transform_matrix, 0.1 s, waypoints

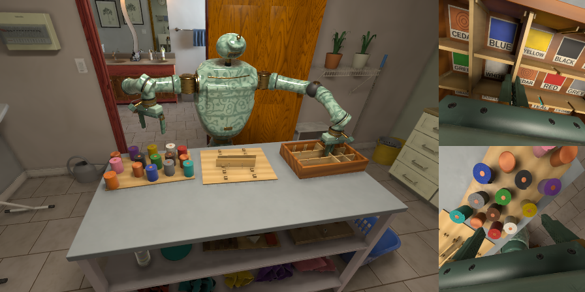R 371 -451 1032, -1 0 -100, -65 -76 1, 110. L 559 448 876, 0 0 -100, -6 -100 0, 4. Base. Camera 1301 -377 1492, -82 23 -53, 25 97 2
right matrix: 0.762 -0.648 -0.012 0.371 -0.648 -0.762 -0.001 -0.451 -0.009 0.009 -1.000 1.032; gripper: 0.110
left matrix: 0.998 -0.059 0.001 0.559 -0.059 -0.998 0.003 0.448 0.001 -0.003 -1.000 0.876; gripper: 0.004
base: 0.000 0.000 0.000

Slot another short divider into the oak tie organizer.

right matrix: 0.752 -0.659 -0.012 0.371 -0.659 -0.752 0.005 -0.452 -0.012 0.005 -1.000 1.032
left matrix: 0.998 -0.059 -0.012 0.558 -0.059 -0.998 0.003 0.448 -0.012 -0.002 -1.000 0.867; gripper: 0.000
